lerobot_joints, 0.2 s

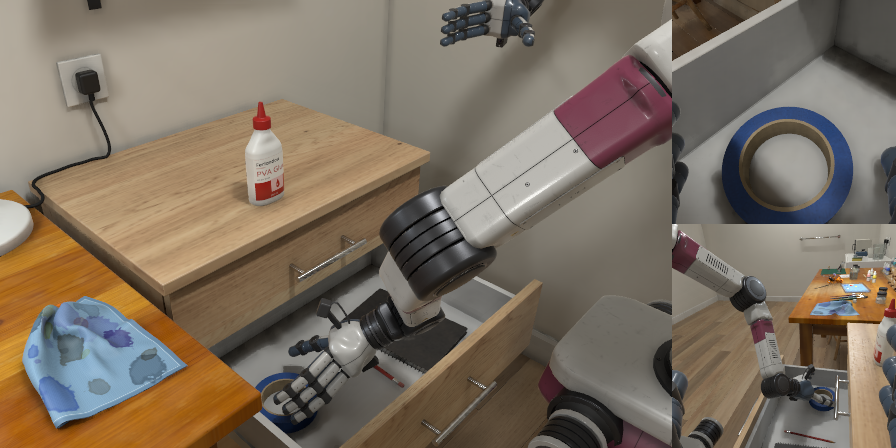R joints 131 20 14 86 53 -84 -53, 562 -73 531, -26 96 -9, 96 27 1, 126, tips 0 -75 145, 23 74 147, 0 74 147, -23 74 147. L joints 55 40 77 76 -3 76 39, 542 434 69, 54 64 -55, 69 -71 -15, 126, tips 0 76 145, 23 -74 146, 0 -74 146, -23 -74 146. Torso joints 140. Camera -9 906 800, 59 -62 -52, -72 -70 0
{"right_j1.pos": 131.5, "right_j2.pos": 19.8, "right_j3.pos": 14.1, "right_j4.pos": 85.7, "right_j5.pos": 53.4, "right_j6.pos": -83.6, "right_j7.pos": -52.7, "right_grip.pos": 100, "right_thumb_x.pos": 0.0, "right_thumb_y.pos": -75.3, "right_thumb_z.pos": 145.1, "right_index_x.pos": 23.0, "right_index_y.pos": 73.6, "right_index_z.pos": 146.7, "right_middle_x.pos": 0.0, "right_middle_y.pos": 73.6, "right_middle_z.pos": 146.7, "right_ring_x.pos": -23.0, "right_ring_y.pos": 73.6, "right_ring_z.pos": 146.7, "left_j1.pos": 55.0, "left_j2.pos": 39.9, "left_j3.pos": 77.1, "left_j4.pos": 75.7, "left_j5.pos": -2.7, "left_j6.pos": 76.3, "left_j7.pos": 38.9, "left_grip.pos": 100, "left_thumb_x.pos": 0.0, "left_thumb_y.pos": 75.6, "left_thumb_z.pos": 144.7, "left_index_x.pos": 23.0, "left_index_y.pos": -74.2, "left_index_z.pos": 146.4, "left_middle_x.pos": 0.0, "left_middle_y.pos": -74.0, "left_middle_z.pos": 146.4, "left_ring_x.pos": -23.0, "left_ring_y.pos": -73.8, "left_ring_z.pos": 146.5, "t1.pos": 140.1}

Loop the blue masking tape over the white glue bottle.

{"right_j1.pos": 131.6, "right_j2.pos": 19.8, "right_j3.pos": 14.1, "right_j4.pos": 85.7, "right_j5.pos": 53.4, "right_j6.pos": -83.5, "right_j7.pos": -52.7, "right_grip.pos": 100, "right_thumb_x.pos": 0.0, "right_thumb_y.pos": -75.3, "right_thumb_z.pos": 145.1, "right_index_x.pos": 23.0, "right_index_y.pos": 73.6, "right_index_z.pos": 146.8, "right_middle_x.pos": 0.0, "right_middle_y.pos": 73.6, "right_middle_z.pos": 146.8, "right_ring_x.pos": -23.0, "right_ring_y.pos": 73.6, "right_ring_z.pos": 146.8, "left_j1.pos": 53.9, "left_j2.pos": 37.0, "left_j3.pos": 76.7, "left_j4.pos": 68.6, "left_j5.pos": -2.9, "left_j6.pos": 72.2, "left_j7.pos": 40.2, "left_grip.pos": 100, "left_thumb_x.pos": 0.0, "left_thumb_y.pos": 74.7, "left_thumb_z.pos": 144.7, "left_index_x.pos": 23.0, "left_index_y.pos": -74.3, "left_index_z.pos": 146.1, "left_middle_x.pos": 0.0, "left_middle_y.pos": -74.4, "left_middle_z.pos": 146.1, "left_ring_x.pos": -23.0, "left_ring_y.pos": -74.1, "left_ring_z.pos": 146.3, "t1.pos": 140.0}
